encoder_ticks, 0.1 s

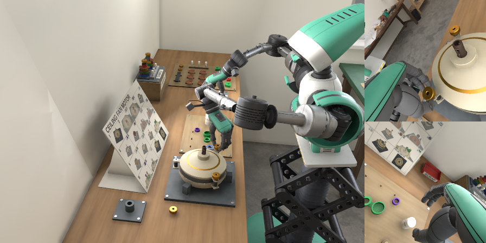R joints 103 76 -89 135 63 -74 62, 448 -215 151, 0 1 -100, 100 1 0, 56, tips 15 11 124, 24 82 125, 7 82 126, -10 40 66, -21 39 60. L joints 112 20 -110 91 119 -109 -153, 409 94 102, 0 1 -100, 76 -65 -1, 22, tips 14 -26 125, 24 -65 126, 6 -63 126, -10 -40 66, -21 -39 60. Torso joints 232. Base. Camera 456 1283 926, 7 -85 -52, -99 -10 3
3220,2914,1030,3581,2762,1210,2754,56,15,11,124,24,82,125,7,82,126,-10,40,66,-21,39,60,3317,2277,801,3086,3402,807,309,22,14,-26,125,24,-65,126,6,-63,126,-10,-40,66,-21,-39,60,232,0,0,2048

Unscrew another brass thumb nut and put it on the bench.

3219,2912,1029,3580,2761,1210,2755,56,15,11,124,24,82,125,7,82,126,-10,41,66,-21,39,60,3302,2321,807,3053,3490,862,494,6,15,-35,123,23,-60,124,6,-60,124,-10,-40,66,-21,-39,59,232,0,0,2048
